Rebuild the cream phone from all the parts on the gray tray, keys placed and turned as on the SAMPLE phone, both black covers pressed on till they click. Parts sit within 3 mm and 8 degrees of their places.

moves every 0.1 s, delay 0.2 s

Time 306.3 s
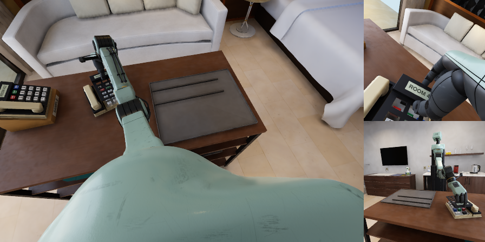C561 R388658415481598490447498585024t520526648i520583650m508554576r487552567e456620322 E480560

hold
hold
hold
R500503501
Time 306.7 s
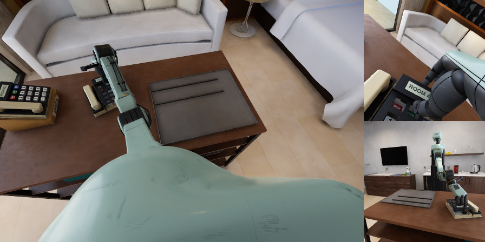C561 R387662415482598496447493584024t520526648i520583650m508554576r487552567e456624318 E480560

R499507501
R500507501
R500506500
R500505500
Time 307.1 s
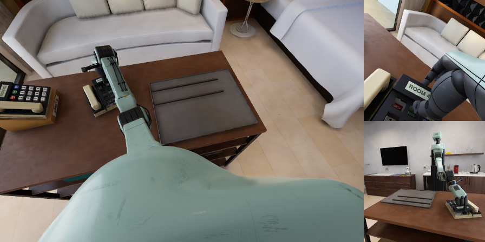C561 R387664415482598496447494584024t520526648i520583650m508554576r487552567e456624319 E480560

R500505499
R500505500
R500505500
R500504500
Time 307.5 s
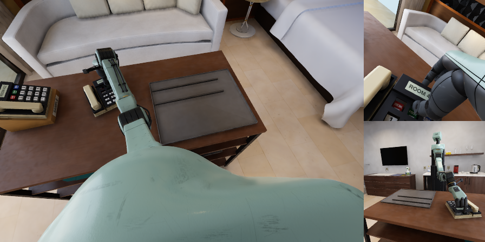C561 R387667415482598496447494584024t520526648i520583650m508554576r487552567e456624318 E480560

R500505500499500500500
hold
hold
hold
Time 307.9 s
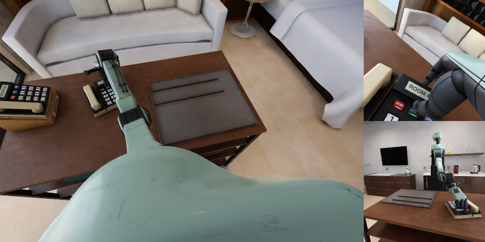C561 R387669415482598495447494584023t520526648i520583650m508554576r487552567e456624319 E480560

R500502500t500513497i502487497
R500503500t500505499i501495499
Rt500499500i500501500
hold
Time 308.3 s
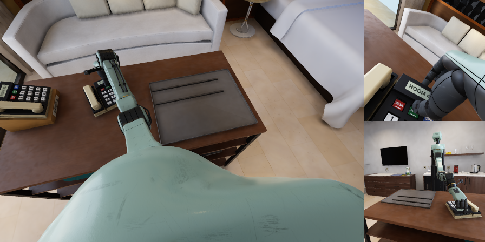C561 R387669415482598495447494584024t520526648i520584650m508554576r487552567e456624319 E480560

R500502500t500499500
Rt500498500i500501500
R500501499t500496500i500502500
R500499499t500495500i500504500
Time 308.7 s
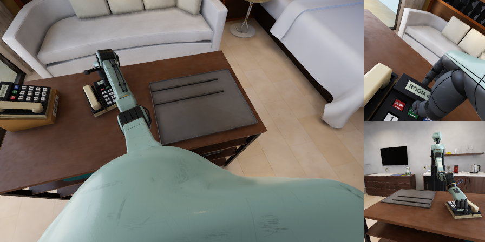C561 R387669415482598495447494584026t520525648i520586650m508554576r487552567e456624319 E480560

R500497500t500494500i500503500
R500494500t500497500m500500501r500499501
R500488500t500501500i500501500m500499506r500498506
R500484500m500498509r500496508
